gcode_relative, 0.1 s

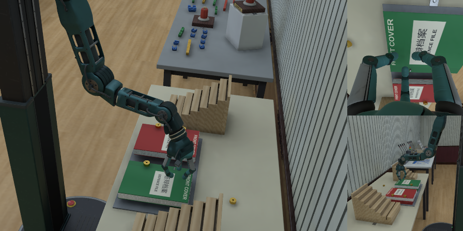R 480 -109 847, 0 0 -100, -89 46 0, 37, tips 0 -27 152, 23 13 152, -23 14 152. Base. Camera 585 -1266 1900, -10 82 -57, 99 16 6

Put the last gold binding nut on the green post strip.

G91 G1 X0.0 Y0.0 Z0.0 A0.0 B0.0 C0.0 S36.9
M100 (base) 27.7 0.0 0.0
